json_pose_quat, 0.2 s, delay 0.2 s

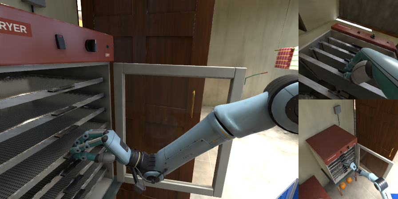R 755 -539 1037, 90 -41 -14, 12 -6 99, 0, tips 18 46 148, 26 63 150, 4 64 149, -15 63 145, -33 60 130. Camera 782 -77 1323, -50 -82 -27, -86 51 3
{"arm": {"position": [0.755, -0.539, 1.037], "rotation": [0.553, 0.635, 0.406, 0.354], "gripper": 0.000, "thumb": [0.018, 0.046, 0.148], "index": [0.026, 0.063, 0.150], "middle": [0.004, 0.064, 0.149], "ring": [-0.015, 0.063, 0.145], "little": [-0.033, 0.060, 0.130]}}

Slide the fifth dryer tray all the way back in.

{"arm": {"position": [0.770, -0.553, 1.036], "rotation": [0.553, 0.638, 0.404, 0.352], "thumb": [0.023, 0.083, 0.130], "index": [0.022, 0.036, 0.137], "middle": [0.005, 0.057, 0.146], "ring": [-0.014, 0.059, 0.143], "little": [-0.033, 0.061, 0.130]}}
